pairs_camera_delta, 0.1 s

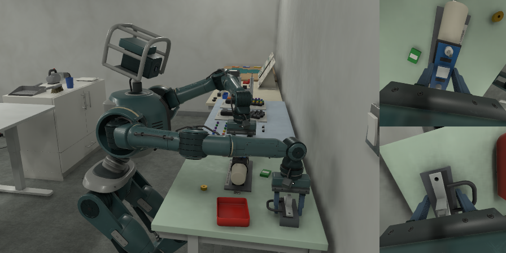R 313 267 1072, 1 96 29, -98 -5 18, 61. L 202 94 1334, 1 95 30, -98 -5 19, 44. Base. Camera 598, 0 -95 -30

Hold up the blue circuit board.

R: position x=+0 y=+0 z=+0 rotation rx=-0.2 ry=+0.0 rz=+0.0 grip=+7 | L: position x=+0 y=+0 z=+0 grip=-6 | base forward=+0 left=+0 turn_left=+0.0
